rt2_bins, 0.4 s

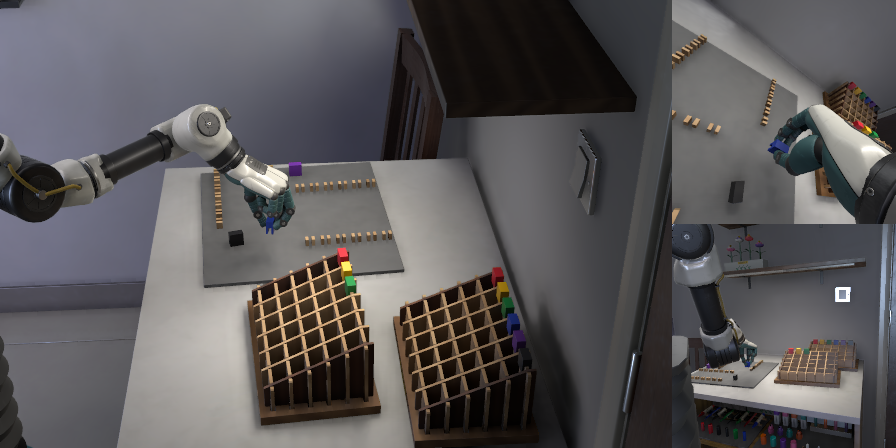R 546 -410 78, 3 -4 -100, 59 -80 5, 9, tips 15 34 124, 24 57 126, 6 58 125, -10 40 58, -21 41 53. Base. Camera -560 -1582 1067, 63 57 -53, 67 -74 -1

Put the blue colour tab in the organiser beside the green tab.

0 125 119 134 128 128 130 255 128 128 128 128 128 128 128 128 128 127 129 127 128 129 126 128 128 128
